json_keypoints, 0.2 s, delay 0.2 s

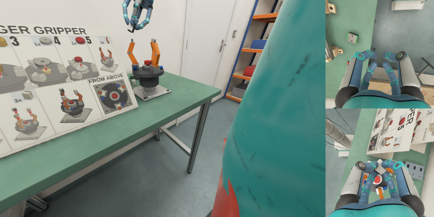R 499 -392 275, 8 54 -84, 73 -60 -32, 14, tips 0 -13 123, 14 0 122, 0 14 123, -14 0 123. L 449 394 241, -1 4 -100, -73 -68 -2, 23, tips 0 18 123, 18 0 123, 0 -18 123, -18 0 123. Base. Head -53 33. Camera 130 -71 237, 50 -67 -55, -80 -60 0
{"right": {"points": [488.6, -457.2, 375.7, 486.1, -382.1, 280.6, 511.1, -402.6, 269.8], "thumb": [0.0, -13.3, 122.9], "index": [14.1, 0.0, 122.4], "middle": [0.0, 14.1, 123.2], "ring": [-13.5, 0.0, 122.7]}, "left": {"points": [449.5, 388.7, 361.3, 433.0, 379.2, 240.9, 464.1, 408.3, 241.9], "thumb": [0.0, 17.8, 122.9], "index": [17.9, 0.0, 122.9], "middle": [0.0, -18.3, 123.1], "ring": [-18.0, 0.0, 123.3]}, "base": [0.0, 0.0, 0.000], "head": [-0.928, 0.576]}

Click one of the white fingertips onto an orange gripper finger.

{"right": {"points": [517.1, -521.1, 367.3, 522.1, -439.1, 279.2, 536.8, -450.6, 271.7], "thumb": [0.0, 2.8, 113.8], "index": [-8.1, 0.0, 109.0], "middle": [0.0, -10.8, 107.6], "ring": [9.4, 0.0, 108.2]}, "left": {"points": [449.7, 388.6, 361.2, 432.9, 378.9, 240.9, 464.5, 408.5, 241.8], "thumb": [0.0, 18.3, 122.9], "index": [18.5, 0.0, 122.9], "middle": [0.0, -18.4, 123.1], "ring": [-18.1, 0.0, 123.3]}, "base": [-0.1, 0.0, 0.000], "head": [-0.927, 0.576]}
